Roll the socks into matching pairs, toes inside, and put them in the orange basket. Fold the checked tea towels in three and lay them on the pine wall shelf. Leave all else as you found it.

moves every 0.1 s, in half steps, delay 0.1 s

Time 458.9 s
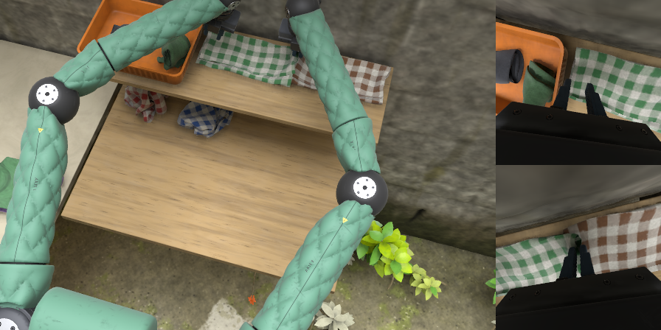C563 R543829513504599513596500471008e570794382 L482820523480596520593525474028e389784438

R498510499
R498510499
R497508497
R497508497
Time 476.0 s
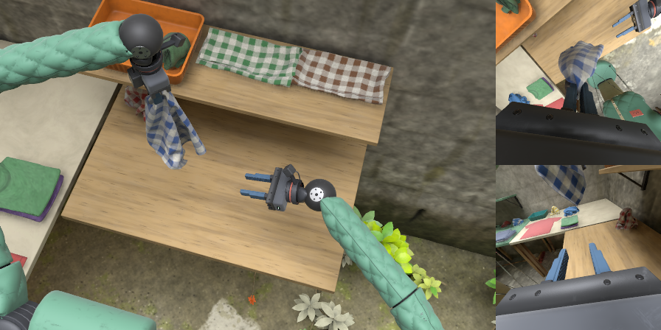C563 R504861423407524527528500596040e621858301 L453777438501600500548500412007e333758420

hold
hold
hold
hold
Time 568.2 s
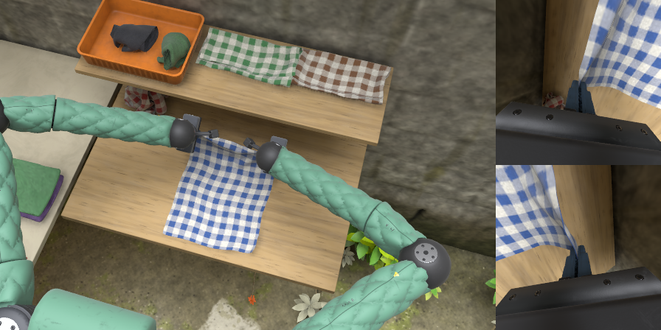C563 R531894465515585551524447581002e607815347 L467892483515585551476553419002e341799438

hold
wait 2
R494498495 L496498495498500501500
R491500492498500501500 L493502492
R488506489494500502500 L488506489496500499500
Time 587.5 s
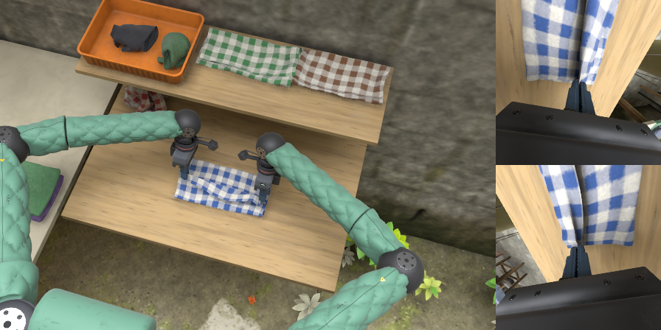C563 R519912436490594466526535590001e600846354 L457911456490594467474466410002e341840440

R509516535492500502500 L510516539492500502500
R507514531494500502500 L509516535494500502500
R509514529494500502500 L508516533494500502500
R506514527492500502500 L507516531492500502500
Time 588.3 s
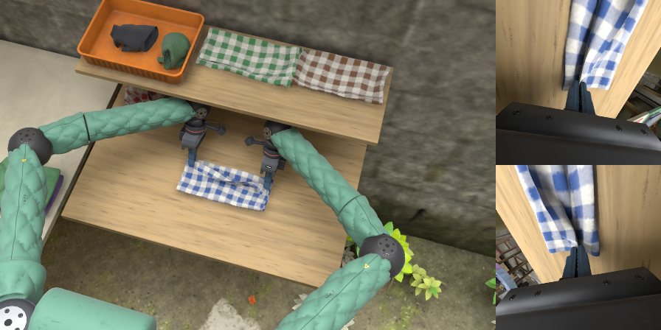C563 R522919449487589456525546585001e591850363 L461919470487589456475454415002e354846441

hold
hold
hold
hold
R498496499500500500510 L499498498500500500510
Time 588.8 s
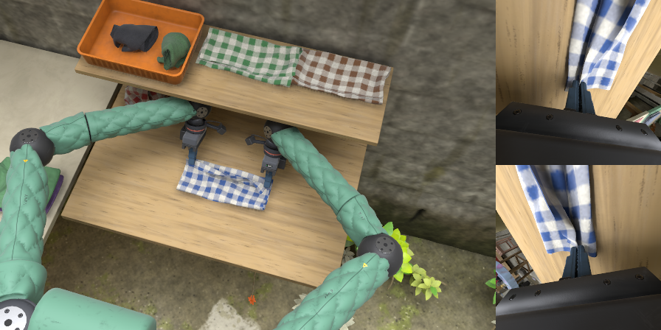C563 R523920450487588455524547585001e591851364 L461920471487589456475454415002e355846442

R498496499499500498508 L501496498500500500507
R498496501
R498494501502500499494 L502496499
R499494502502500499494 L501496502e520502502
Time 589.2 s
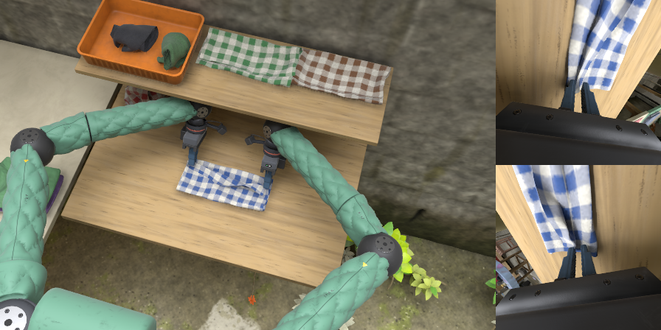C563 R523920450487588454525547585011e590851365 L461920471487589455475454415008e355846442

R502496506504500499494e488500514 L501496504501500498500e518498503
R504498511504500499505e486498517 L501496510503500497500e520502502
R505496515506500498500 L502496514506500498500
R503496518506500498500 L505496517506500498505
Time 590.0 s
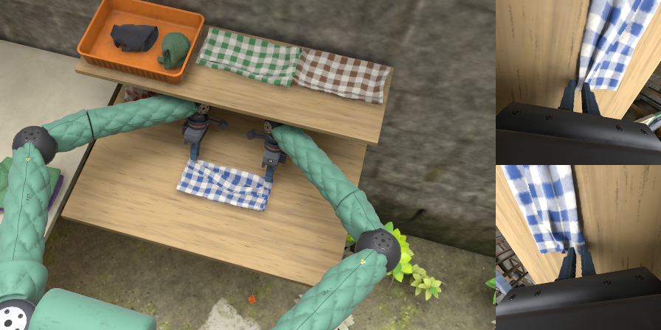C563 R524919456489591460525542587011e589849366 L463919477489591460474458413013e357845442

R507494515506500498500 L503494516506500498500
R507492515506500498500 L503492516506500498500
R507492515506500498500 L501492516506500498500
R504492513 L500492513
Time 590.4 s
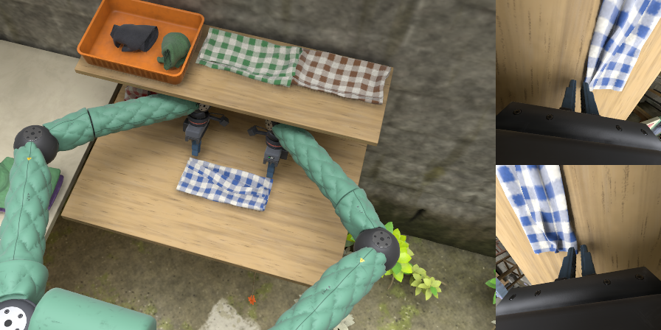C563 R526919460490592463526538589011e588848367 L464919480490592463474462411010e358844442

R503494510504500499500 L500494508504500499500
hold
R500496500
hold
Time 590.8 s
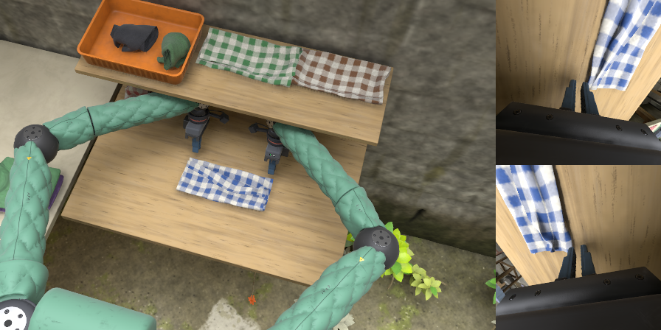C563 R527918462490593466526536590011e588848368 L464918483490593466474464410010e359843443

hold
R497494497 L496494495
R498490492504502499503 L495492491502500499503
R495484485506502498500 L492490481506500498500
R493482477508500498508 L491488471510500497508
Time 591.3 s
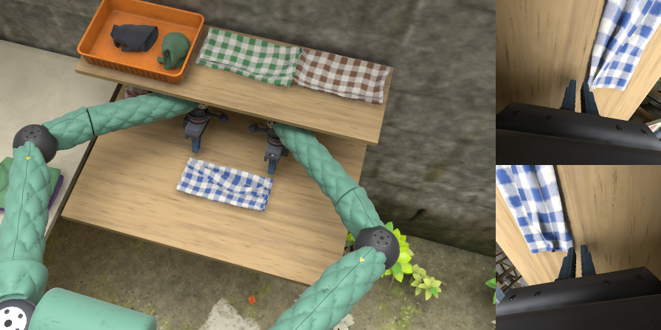C563 R526918462490594467526535590011e589848367 L464918482490594466473465410010e358843442

R491482469513500496500e516494485 L488484462513500496500e476492497
R488484462519500494515e525492473 L487484456519500494507e467488495
R486486454525500492500e531494463 L484486448525500492500e454488493
R482490449525500492520e530502462 L484490442525500492505
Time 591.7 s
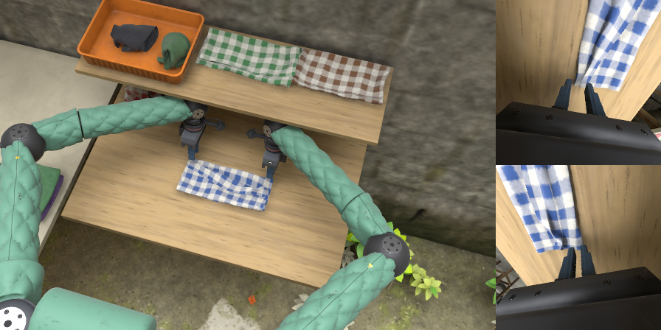C563 R525915456493597476528525593011e595845361 L462916475493597476473475407025e349840441

R483494445521500494500e528502462 L484494440519500494500
R482500443515500495505 L481500439515500495506
R481506445512500498500 L482504441511500496500
R483510451510500499504 L486506446510500497503
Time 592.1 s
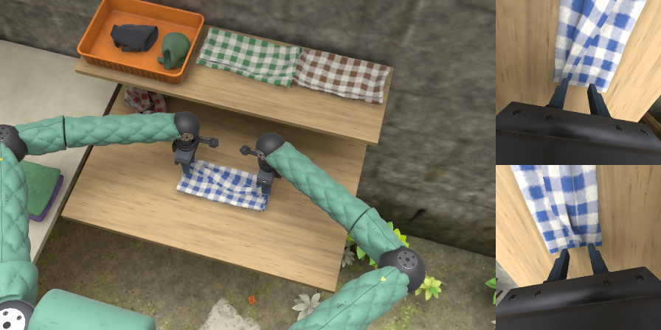C563 R522914445498600491528509595036e602844352 L459914463497600491472491404036e338838439

R488510460508500498500 L489506457508500498500
R489510472506500498500 L492508467506500498500
R492512481504500499500 L494510479504500499500
R496512487 L494512487
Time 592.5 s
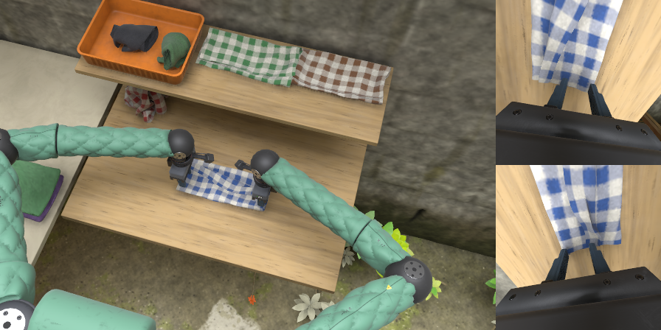C563 R519916437499600498529502596040e605846346 L456916454499600497472497404039e333839437

R498510492 L496510493
R499508496 L498508494
hold
hold
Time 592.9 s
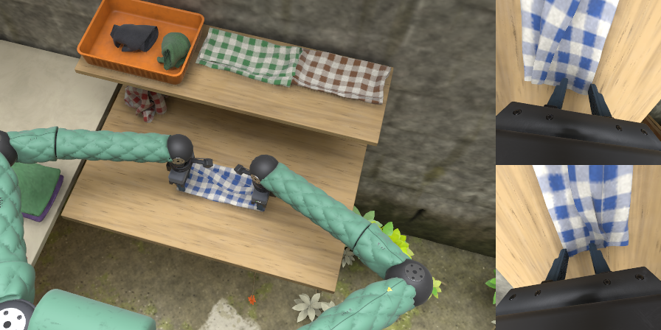C563 R519919435499600498528502596040e606847345 L456919452499600498472498404039e333841437

hold
hold
hold
L498496499
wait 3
R496504495502500499500 L497506497502500499500
R494512494504500499500 L496512495504500499500
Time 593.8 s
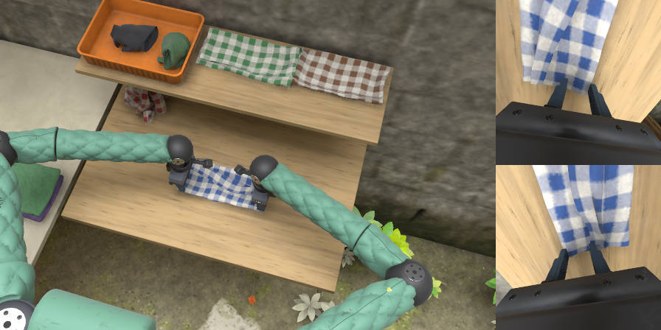C563 R519919435499600498528502596040e606847345 L456919452499600498472498404039e333841437

R493516492504500499500 L498516494506500498500
R494514494504500499500 L498516494
R496508495 L498510494502500499500
hold
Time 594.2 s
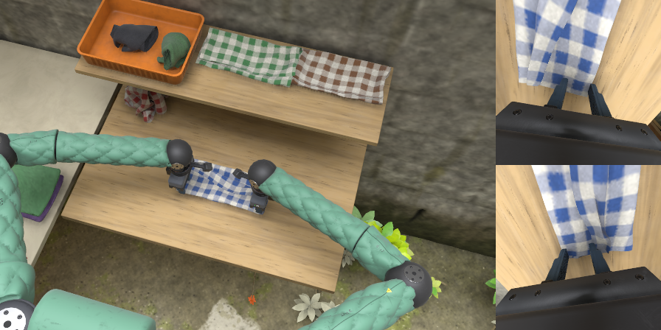C563 R518923434500600501528499596040e606849345 L455923451500600501472501404039e332842436

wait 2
L498498499
R499500498 L498500499
R499502498 L499502498
L499502498
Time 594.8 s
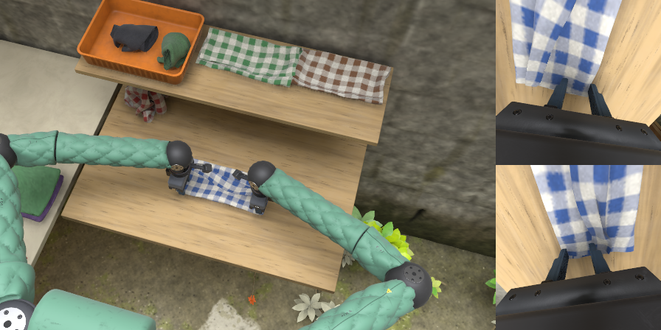C563 R518923434500600501528499596040e606849344 L455923451500600501472501404039e332843436

L499502498
R499502498
L499502498
hold
R498502501502500499494 L500502500500500500494
hold
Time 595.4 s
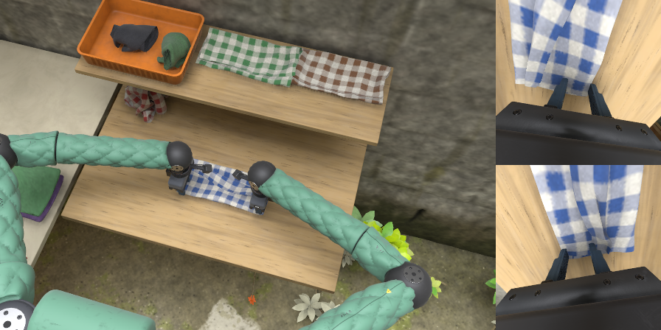C563 R518923434500600501528499596040e606849344 L455924451500600502472502404039e332843436

R500502500500498500490 L500502500500500500490
R501502502 L498504501
R501502502500500500491 L498502501500500500492
R501502502 L499502502
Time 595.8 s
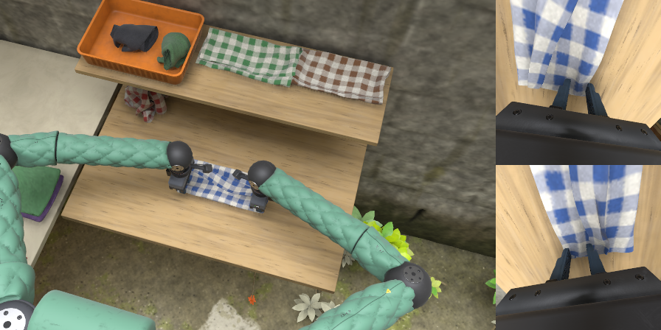C563 R518923434500600501528499596030e606849345 L456924451500600502472502404029e332843436

R501502502502500499495 L501504502500500500494
hold
R500500500500500500493 L498502501500500500493
R501502502 L499502502
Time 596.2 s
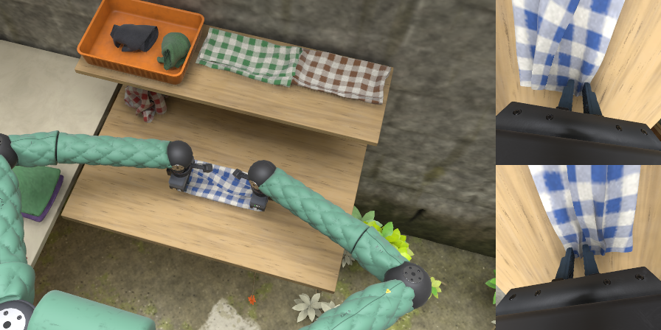C563 R518923435500600502528498596011e606849345 L456924452500600502472502404011e333843436

R501502502499500498497 L499502502500500500496
L499502502
R500500500502500499495 L499502502
R501502502 L499502502
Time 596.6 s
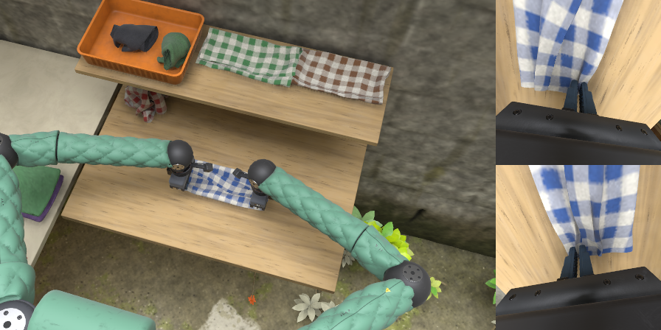C563 R518923435501600501528499596006e605849345 L456924452500600502472502404006e333843436

L499502502
hold
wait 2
R499498498 L499498498
hold
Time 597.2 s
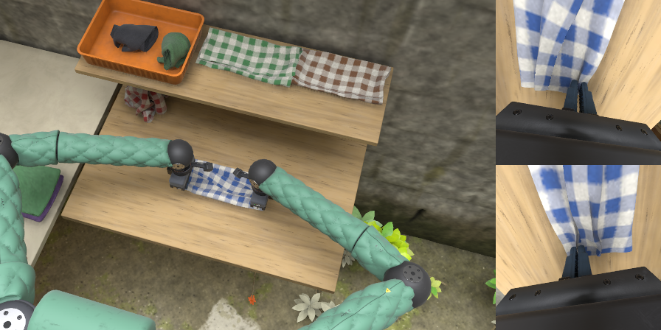C563 R518923435500600502528498596002e605849345 L456924452500600502472502404006e333843437

L498498499500500500495
L498498499
hold
hold
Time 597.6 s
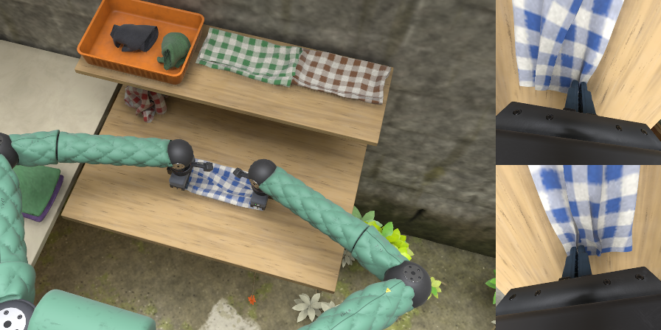C563 R518923436500600502528498596002e605849345 L456924452500600502472502404003e333843437

R499496498 L499498498
hold
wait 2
R498500499500500500510 L498500499500500500510
R499502498500502500507 L498502501500500500507
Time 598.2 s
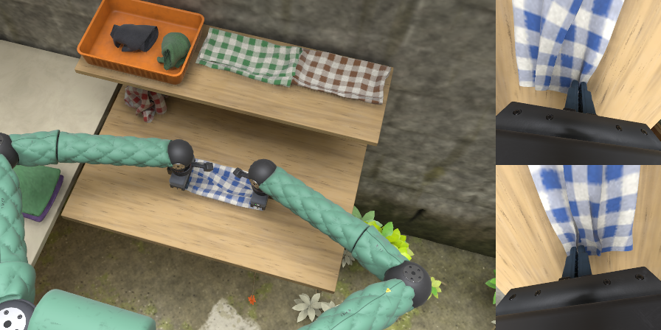C563 R518923435500600502528498596002e606849345 L456924452500600502472502404003e333843437

hold
R499498498499500498504 L498498499
R499490498 L498490499499498498505
R499480498500500500510 L498480499499498498508
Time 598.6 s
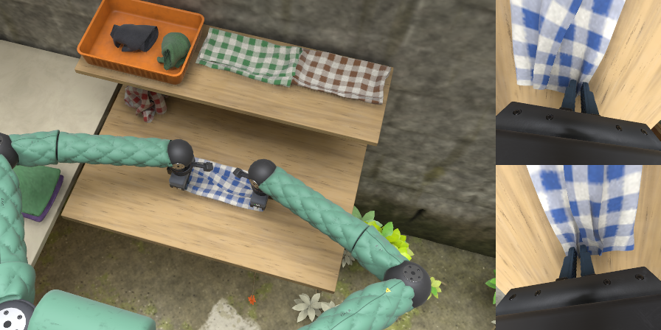C563 R518923435501600501528498596012e605849345 L456924452500600502472502404010e333843436

R499466496 L499466498
R496460495500502500504 L499458496500500500504
R497468497500510500500 L499466498500490500500
R499482498502520501504 L499482498499480498504
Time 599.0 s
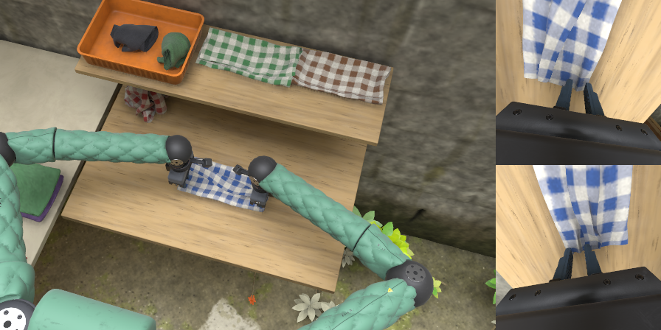C563 R518918435501600501529498596023e606847345 L456918453501600502473502404022e331841436

R498490501502530501500 L502492499501472498500
R498492501502534501504 L502494499501466498504
R496494501502534501500 L503494497501466498500e507506502
R496496499503534503505e495506506 L501494498501466496505
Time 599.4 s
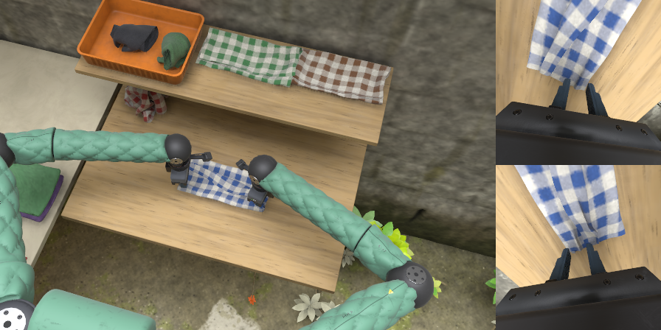C563 R518915435500600503547497588031e606848344 L456916453502600502491503400030e331841436

R496494499503536503500 L504494499501464496500
R496492499502536501504 L504494499501464498504
R494496500502534501500 L504494501501466498500
R494496500504534501504 L504496501503466497504
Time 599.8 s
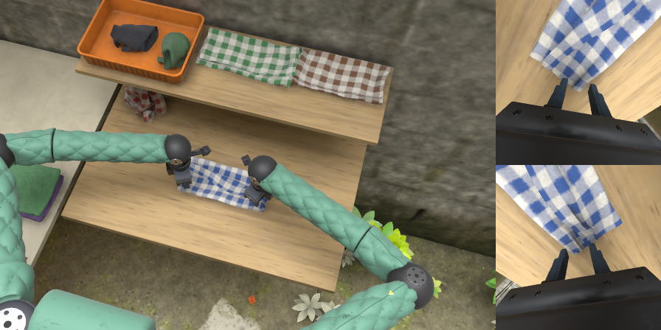C563 R517914436500600505570497572040e607848344 L457915453503600504520503402039e331842436

R494496502504534501500 L504496501503464495500
R492494502503534503504 L506494498501466496504e513508502
R492494500503534503500 L506496500501466498500
R492494500502536501504 L508496500501466498504
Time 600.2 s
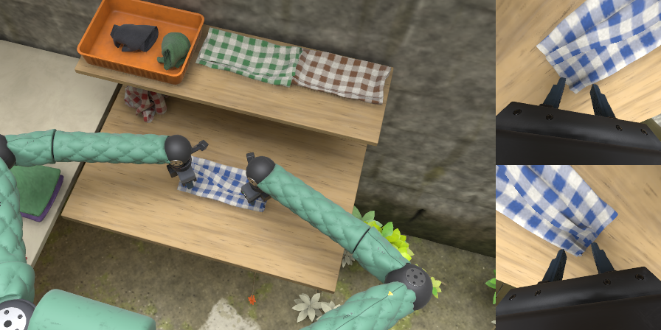C563 R516914436499600507585497552048e606850344 L458914453505600506544503410047e331843436

R490498503502536501500 L508496500501464498500
R490496503503534503504 L508496500501464496504
R490496501503534503500e491508511 L508498500501466496500
R490496501502536501504 L508496500501466498504
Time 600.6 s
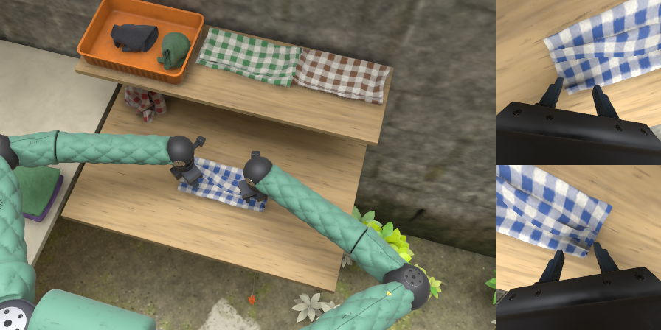C563 R514914437500600509596497528056e605852344 L461914453505600508566503425055e332845436

R489496504504534501500 L508494500503466497500
R489498504504534501504 L511496501503464497504e518508505
R490496503502534501500 L513498500501466498500e518510505
R488496502502536501504 L513496500501466496504e520510504
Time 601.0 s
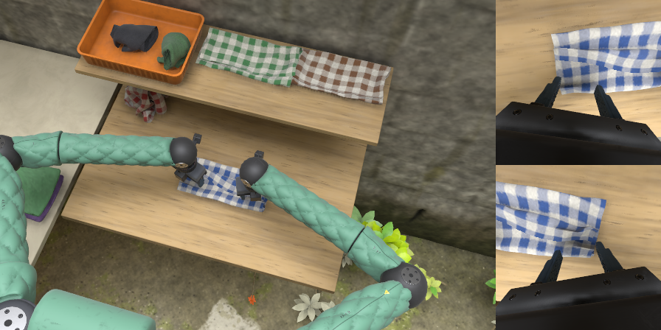C563 R513914438502599511600498506064e604853346 L462914454505599511581502441063e334847436

R489496504503536503500 L512496498501466496500
R486496502503532503500 L510498499501466498500
R488498502502528501500 L510498499501472498500
R492498500502520499500 L506498500501480498500
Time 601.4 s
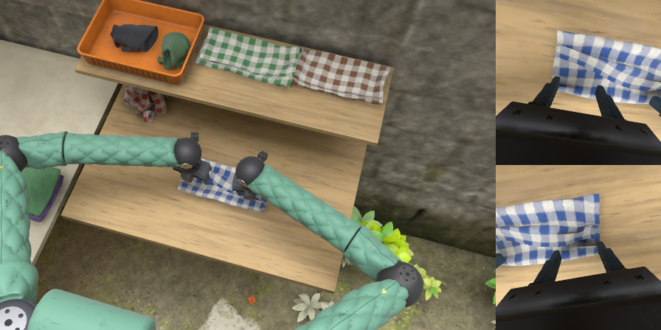C563 R510914439503599513598500478068e603856347 L465914454504599513594500466067e337848437

R496496501502510499500
R498496499500504500503 L501496498500496500503
R499496498500500500500
L499496498
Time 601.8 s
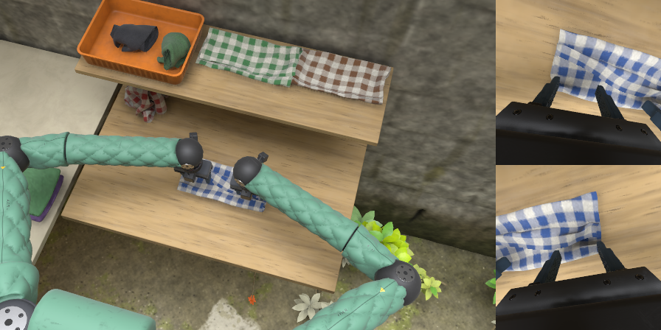C563 R509914439504599513596500471068e602857348 L466914454504599513596500473067e338849437

hold
hold
hold
R499500502498500501500 L502500506500506500500
R498504507 L504504513498510501500
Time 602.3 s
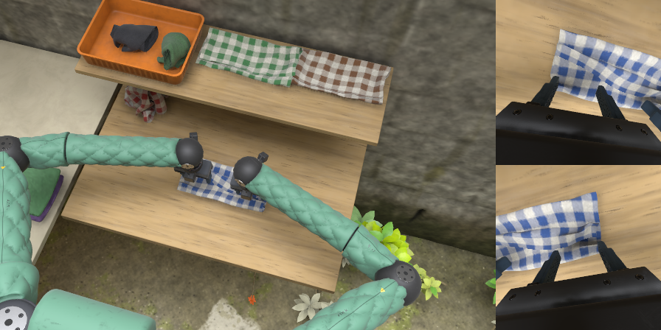C563 R509914439504599513596500471071e602857348 L466914454504599513596500472070e338849437

R499508511496500501500 L506508521497516503500
R500510513494500502500 L508510525495520504500
R500512513494500502500 L507510523495522504500
R499514511494498502500 L504512520495520504500
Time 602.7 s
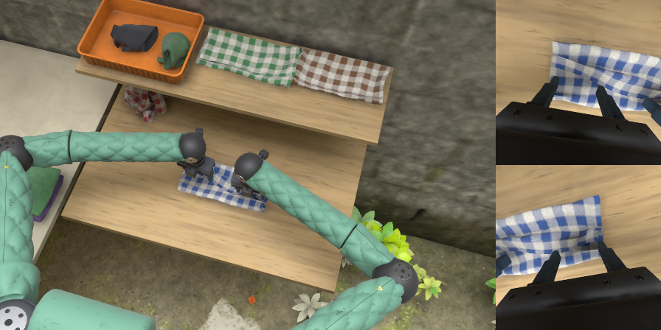C563 R510915441503599510596500471071e600857350 L468916458504599510593501462070e341849438

R498514507e488506514 L502512512497514503500
R499514504498500501500e491504511 L502514506499510502500
R501516502 L501516504500506500500
R500518500 L501518502500504500500
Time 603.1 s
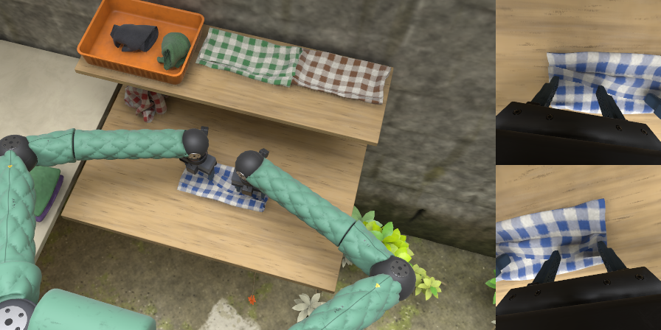C563 R510919443502600507596500472071e599858351 L469919462502600507588501452070e343850438

R500514500 L499514504500504500500e513506502
R499508504 L501508504
R500502508500500500497 L502502508500498500500
R502498512 L503498510500496500497
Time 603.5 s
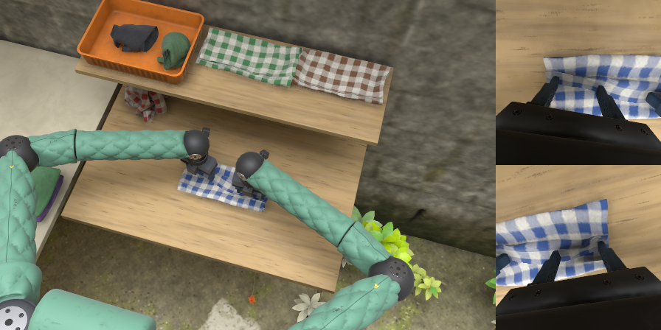C563 R510923444502600507596500472071e598860351 L469923463502600507586501450070e344850438

R505498517 L503496516500494500496
R507498523 L504496520500492500509
R507496529 L505498524500492500500
R507496531 L508498525502494499500
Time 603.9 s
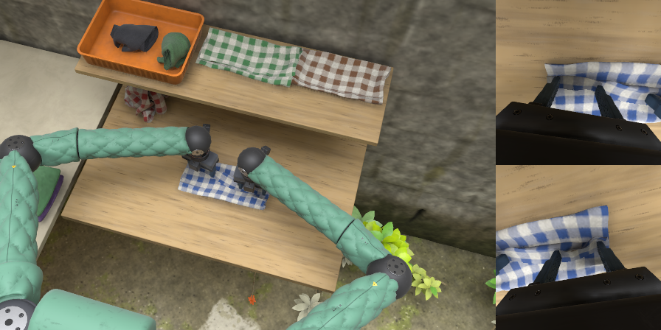C563 R511923448502600507596500472068e597860353 L470923466502600507588501453066e345851439

R508498525500500500503 L506498521501496498500
R506498519 L505498515499496498500
L500496508
hold
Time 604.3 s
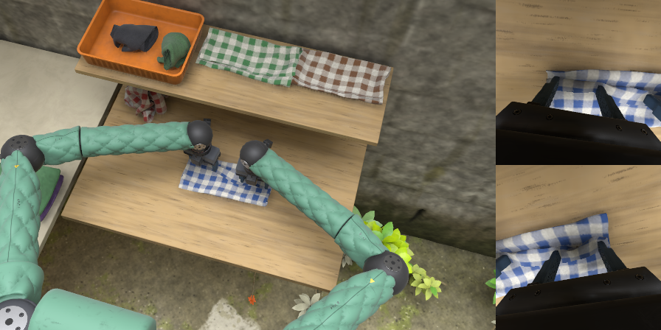C563 R513923454502600506596500472071e595860355 L471923471502600506590501457069e347851439

R499496498502500499497
L499498498
R499498498500500500500
hold
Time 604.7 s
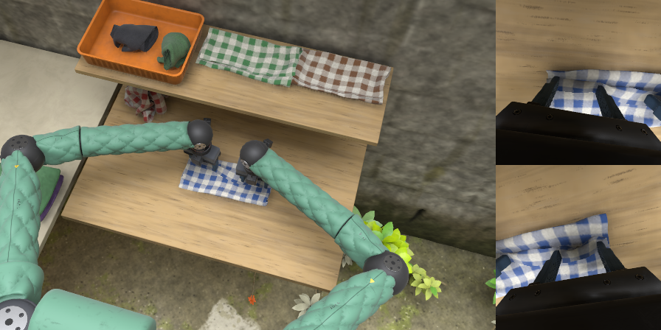C563 R513923454502600507596500472068e595860355 L471923471502600507590501457069e348851439

hold
R498496499
hold
R498496499500500500503
R499496498 L499496498
R499490498 L499490498
